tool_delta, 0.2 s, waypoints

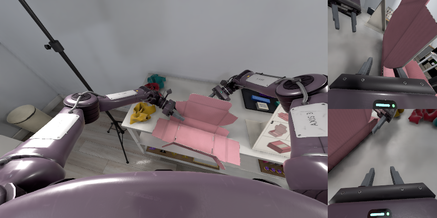R 287 568 444, -69 69 -22, -31 0 95, 44. L 115 553 342, 86 29 -43, -31 -39 -87, 56. Base. Head 0 54. Camera 611, 0 82 58, 100 0 0

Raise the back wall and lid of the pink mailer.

R500500500 L500500500500501500460 B500500500
